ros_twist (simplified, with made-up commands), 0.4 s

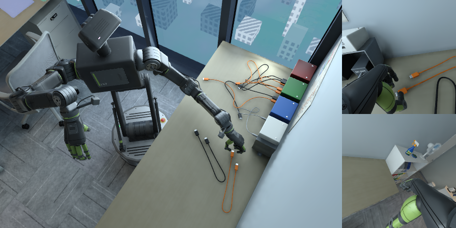R 502 -49 525, 0 0 -100, 100 0 0, 96, tips 15 -12 123, 21 106 124, 4 106 125, -13 107 122, -28 104 102. L 461 599 34, 42 -19 -89, -41 -91 0, 17, tips 17 -24 107, 17 -70 108, 6 -44 74, -10 -40 66, -21 -39 59. Base. Camera 924 322 1526, -45 -3 -89, 10 99 -8

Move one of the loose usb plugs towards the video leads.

right_twist: {linear: {x: 0.000, y: 0.000, z: 0.000}, angular: {x: 0.00, y: 0.00, z: 0.00}}
right_gripper: {position: 0.096}
right_thumb: {thumb_x: 0.000, thumb_y: 0.000, thumb_z: 0.000}
right_index: {index_x: 0.000, index_y: 0.000, index_z: 0.000}
right_middle: {middle_x: 0.000, middle_y: 0.000, middle_z: 0.000}
right_ring: {ring_x: 0.000, ring_y: 0.000, ring_z: 0.000}
right_little: {little_x: 0.000, little_y: 0.000, little_z: 0.000}
left_twist: {linear: {x: 0.003, y: -0.001, z: -0.021}, angular: {x: -0.01, y: 0.01, z: -0.01}}
left_gripper: {position: 0.018}
left_thumb: {thumb_x: 0.000, thumb_y: 0.000, thumb_z: 0.000}
left_index: {index_x: 0.000, index_y: 0.000, index_z: 0.000}
left_middle: {middle_x: 0.000, middle_y: 0.000, middle_z: 0.000}
left_ring: {ring_x: 0.000, ring_y: 0.000, ring_z: 0.000}
left_little: {little_x: 0.000, little_y: 0.000, little_z: 0.000}
cmd_vel: {linear: {x: 0.000, y: 0.000}, angular: {z: 0.000}}
